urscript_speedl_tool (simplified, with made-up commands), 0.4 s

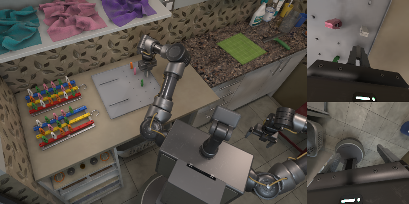R 640 1095 539, 0 100 0, 88 0 -47, 110. L 17 1084 1002, 0 100 0, 89 0 46, 11. Base. Camera 1977, 4 81 58, 100 -6 0

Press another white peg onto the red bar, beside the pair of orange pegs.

right: speedl(in_tool([0.000, 0.000, 0.000, 0.00, 0.00, 0.00]), a=5)
right: rq_move(0)
left: speedl(in_tool([-0.006, -0.019, -0.048, 0.00, 0.00, 0.00]), a=5)
left: rq_move(255)
set_base([0.000, 0.000, 0.000])
